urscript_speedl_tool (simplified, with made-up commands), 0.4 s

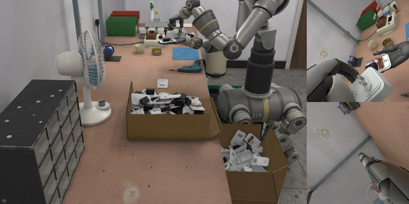R 91 551 1884, -51 -83 -23, -80 55 -22, 25, tips 47 87 62, 23 120 81, 3 129 86, -15 122 82, -33 101 74. L 118 519 1760, -14 99 0, 67 9 -74, 46, tips 13 -9 105, 19 -68 105, 5 -68 105, -9 -35 47, -18 -35 42. Camera 1533, 0 48 88, 100 1 0

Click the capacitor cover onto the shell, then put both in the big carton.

right: speedl(in_tool([0.000, 0.000, 0.000, 0.00, 0.00, 0.00]), a=5)
right: rq_move(177)
right: set_thumb([0.000, 0.000, 0.000])
right: set_index([0.000, 0.000, 0.000])
right: set_middle([0.000, 0.000, 0.000])
right: set_ring([0.000, 0.000, 0.000])
right: set_little([0.000, 0.000, 0.000])
left: speedl(in_tool([0.070, -0.177, 0.007, 0.11, 0.06, 0.76]), a=5)
left: rq_move(156)
left: set_thumb([0.000, 0.000, 0.000])
left: set_index([0.000, 0.000, 0.000])
left: set_middle([0.000, 0.000, 0.000])
left: set_ring([0.000, 0.000, 0.000])
left: set_little([0.000, 0.000, 0.000])
